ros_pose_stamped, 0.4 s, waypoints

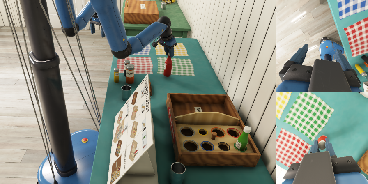R 590 -125 170, 37 5 -93, 12 -99 0, 25. L 370 400 167, 0 0 -100, 30 -95 0, 94. Base. Camera -358 -1095 799, 49 66 -57, 82 -57 4
right_pose: {position: {x: 0.5896, y: -0.1251, z: 0.1703}, orientation: {x: -0.980, y: -0.057, z: -0.191, w: 0.013}}
right_gripper: {position: 0.0248}
left_pose: {position: {x: 0.3699, y: 0.4001, z: 0.1668}, orientation: {x: 0.989, y: 0.150, z: -0.001, w: 0.000}}
left_gripper: {position: 0.0940}
base: {forward: 0.0000, left: 0.0000, turn_left: 0.000}

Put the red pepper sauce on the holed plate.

right_pose: {position: {x: 0.5870, y: -0.1849, z: 0.2235}, orientation: {x: -0.982, y: 0.000, z: -0.191, w: 0.002}}
right_gripper: {position: 0.0000}
left_pose: {position: {x: 0.3693, y: 0.3999, z: 0.1667}, orientation: {x: 0.989, y: 0.147, z: -0.001, w: 0.000}}
